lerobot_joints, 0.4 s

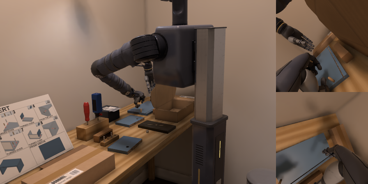R joints 66 48 -73 79 66 -92 80, 550 -323 143, -41 31 -86, 50 -71 -49, 96, tips 15 -12 123, 21 106 124, 4 106 125, -13 107 122, -28 104 102. L joints 72 3 -117 71 34 0 37, 508 -185 67, 19 -33 -92, -13 92 -36, 13, tips 18 -27 107, 17 -66 108, 6 -43 74, -10 -40 66, -21 -40 60. Torso joints 746. Base. Camera -713 1053 569, 69 -69 -23, -71 -70 -4
{"right_j1.pos": 65.9, "right_j2.pos": 47.6, "right_j3.pos": -73.5, "right_j4.pos": 79.4, "right_j5.pos": 66.0, "right_j6.pos": -91.7, "right_j7.pos": 80.1, "right_grip.pos": 100, "right_thumb_x.pos": 15.0, "right_thumb_y.pos": -12.0, "right_thumb_z.pos": 123.1, "right_index_x.pos": 21.1, "right_index_y.pos": 105.7, "right_index_z.pos": 124.2, "right_middle_x.pos": 4.0, "right_middle_y.pos": 106.3, "right_middle_z.pos": 125.3, "right_ring_x.pos": -12.5, "right_ring_y.pos": 106.7, "right_ring_z.pos": 121.6, "right_little_x.pos": -28.1, "right_little_y.pos": 104.4, "right_little_z.pos": 102.2, "left_j1.pos": 72.3, "left_j2.pos": 3.3, "left_j3.pos": -117.0, "left_j4.pos": 70.8, "left_j5.pos": 34.2, "left_j6.pos": -0.1, "left_j7.pos": 37.5, "left_grip.pos": 13, "left_thumb_x.pos": 17.8, "left_thumb_y.pos": -27.2, "left_thumb_z.pos": 106.5, "left_index_x.pos": 17.2, "left_index_y.pos": -66.4, "left_index_z.pos": 108.2, "left_middle_x.pos": 6.4, "left_middle_y.pos": -43.3, "left_middle_z.pos": 73.9, "left_ring_x.pos": -10.2, "left_ring_y.pos": -40.0, "left_ring_z.pos": 66.1, "left_little_x.pos": -21.3, "left_little_y.pos": -39.5, "left_little_z.pos": 59.7, "t1.pos": 745.6, "forward.pos": 0.0, "left.pos": 0.0, "turn_left.pos": 0.0}

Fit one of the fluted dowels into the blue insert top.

{"right_j1.pos": 65.9, "right_j2.pos": 47.6, "right_j3.pos": -73.5, "right_j4.pos": 79.4, "right_j5.pos": 66.0, "right_j6.pos": -91.8, "right_j7.pos": 80.1, "right_grip.pos": 100, "right_thumb_x.pos": 14.9, "right_thumb_y.pos": -12.0, "right_thumb_z.pos": 123.1, "right_index_x.pos": 21.1, "right_index_y.pos": 105.6, "right_index_z.pos": 124.2, "right_middle_x.pos": 3.9, "right_middle_y.pos": 106.3, "right_middle_z.pos": 125.3, "right_ring_x.pos": -12.6, "right_ring_y.pos": 106.7, "right_ring_z.pos": 121.6, "right_little_x.pos": -28.2, "right_little_y.pos": 104.3, "right_little_z.pos": 102.2, "left_j1.pos": 74.0, "left_j2.pos": 2.8, "left_j3.pos": -118.8, "left_j4.pos": 70.3, "left_j5.pos": 41.9, "left_j6.pos": -0.4, "left_j7.pos": 44.9, "left_grip.pos": 13, "left_thumb_x.pos": 17.8, "left_thumb_y.pos": -27.1, "left_thumb_z.pos": 106.5, "left_index_x.pos": 16.9, "left_index_y.pos": -66.2, "left_index_z.pos": 108.1, "left_middle_x.pos": 6.4, "left_middle_y.pos": -43.3, "left_middle_z.pos": 74.1, "left_ring_x.pos": -10.3, "left_ring_y.pos": -40.7, "left_ring_z.pos": 65.2, "left_little_x.pos": -21.8, "left_little_y.pos": -39.3, "left_little_z.pos": 59.0, "t1.pos": 745.6, "forward.pos": 0.0, "left.pos": 0.0, "turn_left.pos": 0.0}
